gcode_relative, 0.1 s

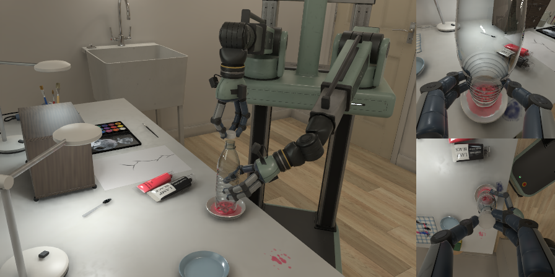R 576 -177 245, 0 0 -100, -82 57 -1, 21, tips 0 -19 145, 12 18 146, -12 19 146. L 573 -171 80, 25 -83 -50, -96 -28 0, 55, tips 0 37 145, 12 -35 146, -12 -35 146. Camera 1498 0 623, -89 -23 -39, -26 97 2

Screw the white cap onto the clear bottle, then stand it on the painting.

T1 G91 G1 X-0.1 Y0.2 Z-0.8 A0.0 B0.0 C0.0 S5.8
T2 G91 G1 X0.0 Y0.0 Z0.0 A0.0 B0.0 C0.0 S40.1
